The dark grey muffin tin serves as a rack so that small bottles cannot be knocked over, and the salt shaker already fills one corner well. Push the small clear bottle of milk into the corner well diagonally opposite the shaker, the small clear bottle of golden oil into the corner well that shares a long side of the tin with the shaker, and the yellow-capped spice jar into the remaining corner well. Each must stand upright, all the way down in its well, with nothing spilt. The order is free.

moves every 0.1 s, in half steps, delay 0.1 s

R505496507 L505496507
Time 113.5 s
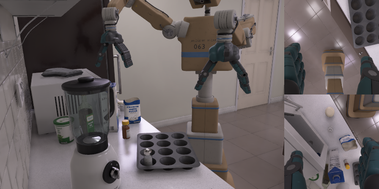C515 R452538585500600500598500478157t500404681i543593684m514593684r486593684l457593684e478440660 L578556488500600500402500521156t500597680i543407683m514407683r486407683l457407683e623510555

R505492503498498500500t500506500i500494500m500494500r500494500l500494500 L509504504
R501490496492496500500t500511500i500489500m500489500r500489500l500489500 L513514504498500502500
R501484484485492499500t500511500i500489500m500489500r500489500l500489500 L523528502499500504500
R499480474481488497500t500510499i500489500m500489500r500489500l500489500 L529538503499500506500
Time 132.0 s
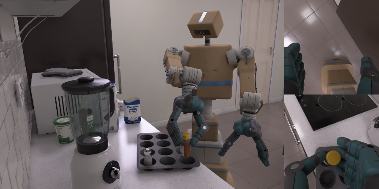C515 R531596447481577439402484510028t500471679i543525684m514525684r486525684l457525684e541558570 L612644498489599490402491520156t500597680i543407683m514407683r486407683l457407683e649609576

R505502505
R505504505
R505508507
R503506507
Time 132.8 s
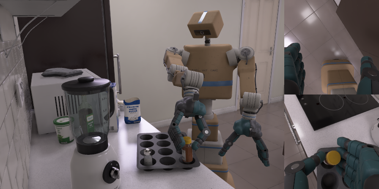C515 R532600445481577439402484510028t500471679i543525684m514525684r486525684l457525684e543554569 L612644498489599490402491520156t500597680i543407683m514407683r486407683l457407683e649608576

R500506512t500522493r500486495
R500506512
R501506514
R501504516
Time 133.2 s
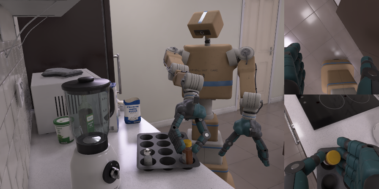C515 R532603444481577439402484510028t500470679i543525684m514524684r486525684l457524684e544553569 L612644498489599490402491520156t500597680i543407683m514407683r486407683l457407683e649608576

R499506516
R499506516
R501506516
R501510518
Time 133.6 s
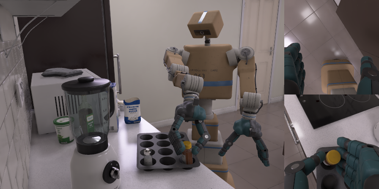C515 R532605445481577439402484510028t500470679i543524684m514524684r486525684l457524684e544554569 L612644498489599490402491520156t500597680i543407683m514407683r486407683l457407683e649608576

R501514518
R499518518
R501518516
R501520516
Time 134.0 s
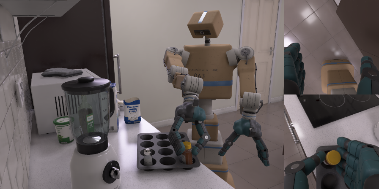C515 R532606445481577439402484510028t500471679i543524684m514524684r486525684l457524684e544556570 L612644498489599490402491520156t500597680i543407683m514407683r486407683l457407683e649608576

R499522518 L498496502
R499524518
R499528518
R499532518
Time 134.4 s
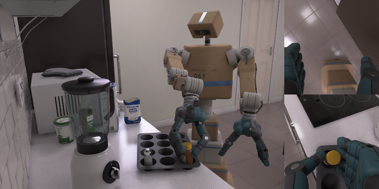C515 R532606445481576438402484510028t500471679i543525684m514524684r486525684l457524684e543559570 L612644498489599490402491520156t500597680i543407683m514407683r486407683l457407683e649608576

R498536521t500523492r500489496
R498540521
R496544521
R496548521
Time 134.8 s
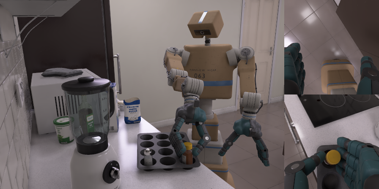C515 R533607446481575437402484510028t500471678i543525684m514525684r486525684l457525684e543561571 L612644498489599490402491520156t500597680i543407683m514407683r486407683l457407683e649608576

R494552522
R494554522
hold
R494552522507500497500
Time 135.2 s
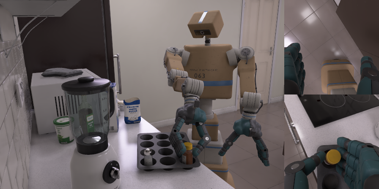C515 R533607446481575436402483510028t500471678i543525684m514525684r486525684l457525684e543562571 L612644498489599490402491520156t500597680i543407683m514407683r486407683l457407683e649608576

hold
hold
R498524513
R503502506t500517494i500491497m500491497r500491497l500491497
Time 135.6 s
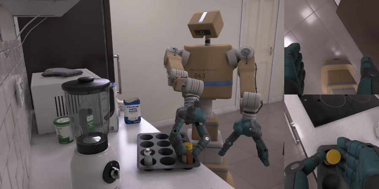C515 R533607446481575437402483510028t500471678i543525684m514525684r486525684l457525684e543562571 L612644498489599490402491520156t500597680i543407683m514407683r486407683l457407683e649608576

R503496506t500506498i500497499m500497499r500497499l500497499
Rt500499500i500501500m500501500r500501500l500501500
Rt500499500i500501500m500501500r500501500l500501500
R501498514t500498500i500502500m500502500r500502500l500502500
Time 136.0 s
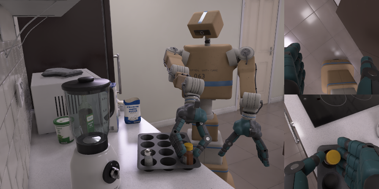C515 R533607445481577439402484510031t500470678i543526684m514526684r486526684l457526684e545555569 L611644498489599490402491520156t500597680i543407683m514407683r486407683l457407683e649608576

Rt500498500i500502500m500502500r500502500l500502500
Rt500494501i500507500m500507500r500507500l500507500
Rt500486501i500512499m500512499r500514499l500513499
Rt500488501r500515499l500514499
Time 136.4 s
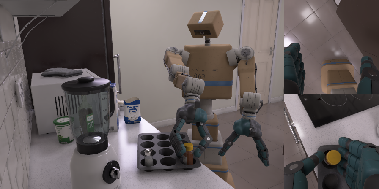C515 R534607444482577439402485510038t500467679i543530684m514530684r486530684l457530684e545554569 L611644498489599490402491520156t500597680i543407683m514407683r486407683l457407683e649608576

Rt500493501i500507500m500507500r500509500l500512499
R497496517r500503500l500508500
hold
R499494516
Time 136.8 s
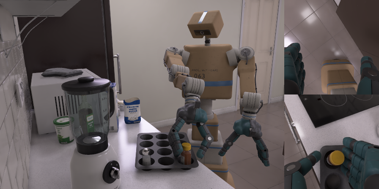C515 R534607445482577439402485510056t500458680i543540683m514540683r486540683l457540683e545555569 L611644498489599490402491520156t500597680i543407683m514407683r486407683l457407683e649608576

R499484516r500499500
R501468516l500502500
R501454514l500501500
R499450515l500499500
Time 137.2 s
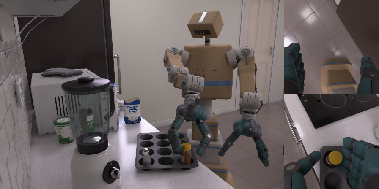C515 R533603445482577439402485510057t500458680i543540683m514540683r486540683l457540683e544556570 L611644498489599490402491520156t500597680i543407683m514407683r486407683l457407683e649608576

R491448516
R481454516
R467470517
R458482516
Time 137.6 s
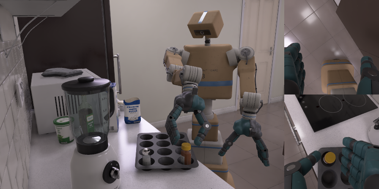C515 R531594446482577439402485510056t500458680i543539683m514539683r486539683l457539683e542555569 L611644498489599490402491520156t500597680i543407683m514407683r486407683l457407683e649608576

R461496518
R474498513
R488500510
R496498509
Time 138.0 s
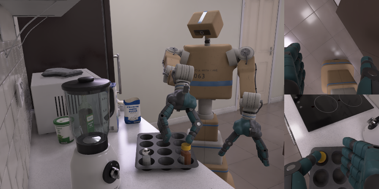C515 R523593447482577439402485510056t500458680i543539683m514539683r486539683l457539683e537556570 L611644498489599490402491520156t500597680i543407683m514407683r486407683l457407683e649608576

hold
Rt500500501
hold
R498494511
R496492511
R494492511
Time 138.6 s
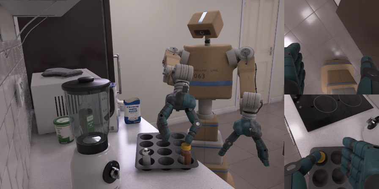C515 R523593447482577439402485510056t500457681i543539683m514539683r486539683l457539683e537556570 L611644498489599490402491520156t500597680i543407683m514407683r486407683l457407683e649608576

R494494511
R494498513
R494500513
R496504511
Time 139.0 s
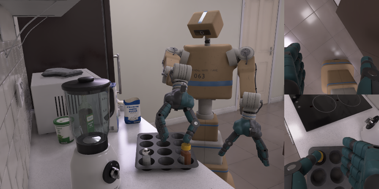C515 R521593448482577439402485510056t500457681i543539683m514539683r486539683l457539683e536558571 L611644498489599490402491520156t500597680i543407683m514407683r486407683l457407683e649608576

R498506511
R498510511t500500499
R498514511
R498518511
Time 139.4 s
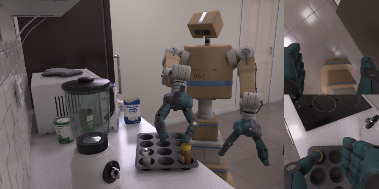C515 R521593448482577438402485510056t500458681i543539683m514539683r486539683l457539683e535560571 L611644498489599490402491520156t500597680i543407683m514407683r486407683l457407683e649608576

R496522513
R496526513
R495530515t500499501
R495534515
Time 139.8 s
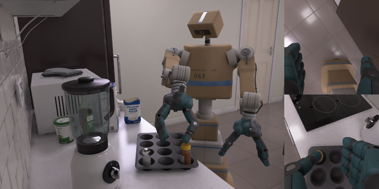C515 R521594448483576437401486510055t500459679i543539683m514539683r486539683l457539683e534561572 L611644498489599490402491520156t500597680i543407683m514407683r486407683l457407683e649608576

R493538516
R492542514t500497501
R491546516t500496502
R491550516
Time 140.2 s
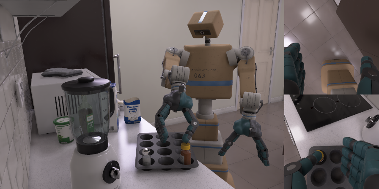C515 R521594449484575436401487510054t500460679i543539683m514539683r486539683l457539683e534563572 L612644498489599490402491520156t500597680i543407683m514407683r486407683l457407683e649608576

R491556516
R491560518t500495502
R489564518t500494502
R498500500500500500500 L498498500
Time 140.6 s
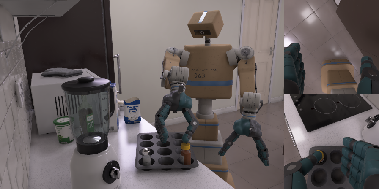C515 R521594449485574435401488510053t500460679i543539683m514539683r486539683l457539683e533564573 L612644498489599490402491520156t500597680i543407683m514407683r486407683l457407683e649608576

R498500500t500493503
Rt500493502
Rt500496501
hold
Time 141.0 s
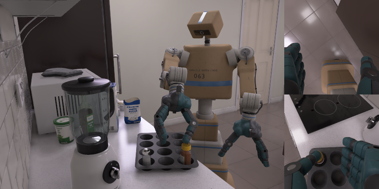C515 R521594448486574434401491510057t500456681i543539683m514539683r486539683l457539683e533565573 L611645498489599490402491520156t500597680i543407683m514407683r486407683l457407683e649608576

hold
Rt500498500
R501502506t500496500i500502500m500502500r500502500l500502500
R501490508t500494500i500504500m500504500r500504500l500504500
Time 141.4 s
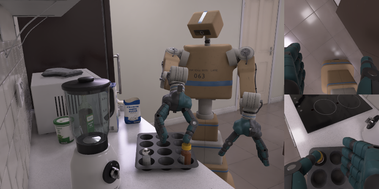C515 R521594448485574434401489510058t500456681i543539683m514539683r486539683l457539683e533565573 L611644498489599490402491520156t500597680i543407683m514407683r486407683l457407683e649608576

R500474508503498506500
R496462509504494511500t500496499
R492460512506488519500t500500499
R487468515509484525500t500502499
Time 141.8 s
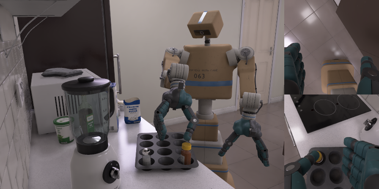C515 R521590449483574435401485508065t500452681i543543683m514543683r486543683l457543683e533563572 L611644498489599490402491520156t500597680i543407683m514407683r486407683l457407683e649608576

R485472515511482528500
R483476516512482530500
R483478517514480530500
R481480518516480530500
